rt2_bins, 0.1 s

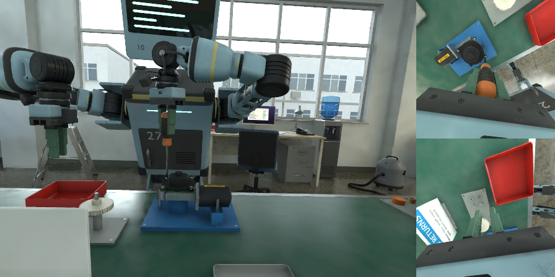R 441 -250 188, 1 0 -100, -100 2 -1, 19. L 365 18 247, -1 1 -100, -70 -71 0, 29. Base. Camera 995 107 318, -99 6 -15, 5 100 4

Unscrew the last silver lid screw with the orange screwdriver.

0 128 128 128 128 128 128 211 129 128 128 128 127 173 254 128 128 128
